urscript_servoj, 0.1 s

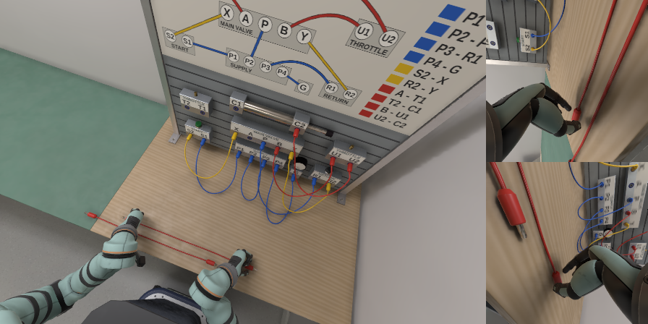R joints 19 14 -30 135 26 -148 65, 402 -214 21, 2 -57 -82, 100 2 1, 13, tips 13 21 104, 13 57 105, 6 36 62. L joints 18 10 -31 135 20 -147 62, 397 203 21, 2 57 -82, -100 0 -2, 13, tips 13 -22 105, 13 -58 106, 6 -37 62. Torso joints 182. Base. Camera 302 -142 809, 50 8 -86, 33 -94 11
servoj([0.3377, 0.2497, -0.5201, 2.3624, 0.4523, -2.5850, 1.1271]) # right
rq_move(215) # right
set_thumb([0.013, 0.021, 0.104]) # right
set_index([0.013, 0.057, 0.105]) # right
set_middle([0.006, 0.036, 0.062]) # right
servoj([0.3198, 0.1803, -0.5343, 2.3528, 0.3556, -2.5667, 1.0810]) # left
rq_move(214) # left
set_thumb([0.013, -0.022, 0.105]) # left
set_index([0.013, -0.058, 0.106]) # left
set_middle([0.006, -0.037, 0.062]) # left
set_torso([0.182])
set_base([0.000, 0.000, 0.0000])

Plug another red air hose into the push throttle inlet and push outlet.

servoj([0.3249, 0.2724, -0.5380, 2.3472, 0.4366, -2.5470, 1.1404]) # right
rq_move(226) # right
set_thumb([0.013, 0.024, 0.104]) # right
set_index([0.013, 0.054, 0.105]) # right
set_middle([0.005, 0.036, 0.062]) # right
servoj([0.3088, 0.2010, -0.5463, 2.3349, 0.3468, -2.5317, 1.0937]) # left
rq_move(231) # left
set_thumb([0.013, -0.026, 0.105]) # left
set_index([0.013, -0.053, 0.106]) # left
